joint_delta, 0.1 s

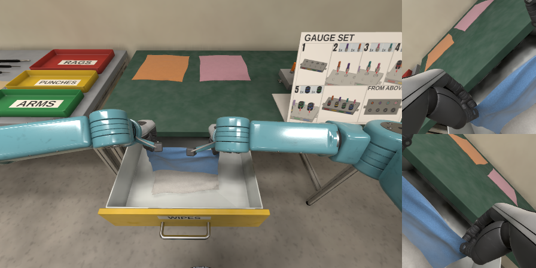R joints 79 24 -88 111 33 -87 86, 494 -43 855, 0 0 -100, 100 3 0, 0, tips 14 42 122, 18 56 124, 4 54 123. L joints 80 46 -87 122 37 -79 78, 496 156 870, 0 0 -100, -100 4 0, 0, tips 15 -43 123, 19 -57 125, 4 -57 124. Torso joints 260. Base. Head 0 49. Camera 165 0 1311, 66 0 -75, 0 -100 0

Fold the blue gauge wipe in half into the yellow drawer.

R505494497459503530483501t504520490i501484493m501496498 L513487489456507528487500t504478489i501517493m501506497 B500500500
